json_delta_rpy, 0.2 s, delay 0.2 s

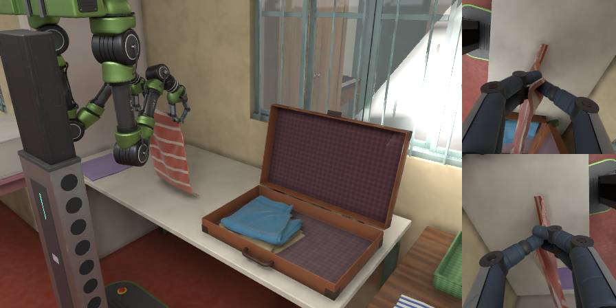R 412 -134 1179, 10 0 -99, -98 18 -10, 0, tips 0 -3 140, 12 0 142, -12 9 146. L 412 133 1179, 10 0 -99, 98 17 10, 0, tips 0 4 141, 12 -5 144, -12 -8 144. Base. Camera -662 -1357 1699, 69 61 -39, 65 -76 -2

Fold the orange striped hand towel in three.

{"right": {"position": {"x": 11.9, "y": -0.4, "z": 11.9}, "rotation": {"roll": -0.1, "pitch": -1.7, "yaw": 0.0}}, "left": {"position": {"x": 11.9, "y": 0.0, "z": 12.3}, "rotation": {"roll": -0.1, "pitch": -1.7, "yaw": 0.0}}}
